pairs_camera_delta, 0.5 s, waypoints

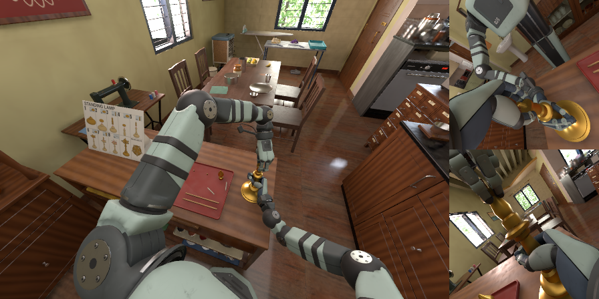R 117 122 703, -74 -47 48, 68 -55 49, 0, tips 13 39 102, 18 42 105, 4 36 102, -10 38 102. L 144 67 609, 0 69 73, -15 -72 68, 17, tips 12 -25 104, 20 -54 105, 4 -53 105, -9 -37 47. Base. Head 33 46. Camera 1548, 0 -69 -72

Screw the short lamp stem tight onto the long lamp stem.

R: position x=+1 y=+1 z=+0 rotation rx=-0.2 ry=-0.1 rz=+0.0 thumb thumb_x=+7 thumb_y=+11 thumb_z=-5 index index_x=-2 index_y=-17 index_z=-9 middle middle_x=+0 middle_y=-1 middle_z=-1 ring ring_x=+0 ring_y=+0 ring_z=+0 | L: position x=+0 y=-3 z=-3 rotation rx=-0.2 ry=+39.5 rz=+42.1 grip=-12 thumb thumb_x=+0 thumb_y=+0 thumb_z=+0 index index_x=+0 index_y=-1 index_z=+0 middle middle_x=+0 middle_y=-1 middle_z=+0 ring ring_x=+0 ring_y=+0 ring_z=+0 | base forward=+0 left=+0 turn_left=+0.0 | head pan=-0.3 tilt=+0.0
